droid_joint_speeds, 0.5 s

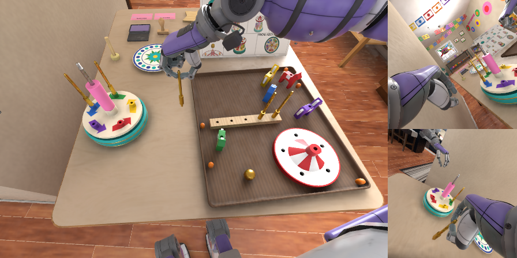R joints 120 55 -88 114 90 -49 -3, 501 -85 915, 4 8 -100, 48 87 9, 0, tips 17 35 106, 19 53 108, 7 45 64, -10 42 56. L joints 96 94 -80 108 148 -16 -67, 519 362 909, 43 -24 -87, -76 42 -50, 10, tips 15 -34 125, 21 -60 126, 4 -59 125, -12 -60 122. Torso joints 341. Base. Head -18 59. Camera 174 -21 1205, 48 -16 -86, -31 -95 0

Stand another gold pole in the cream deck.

[0.09, -0.76, 0.00, -0.60, 0.01, -0.07, 0.04, 1.00, 0.000, 0.000, 0.000, 0.000, 0.000, 0.000, 0.000, 0.000, 0.000, 0.000, 0.000, 0.000, 0.00, 0.00, -0.01, 0.00, 0.01, 0.00, -0.02, 0.89, 0.000, 0.000, 0.000, 0.000, 0.000, 0.000, 0.000, 0.000, 0.000, 0.000, 0.000, 0.000, 0.002, 0.000, 0.000, 0.000, 0.00, 0.00]
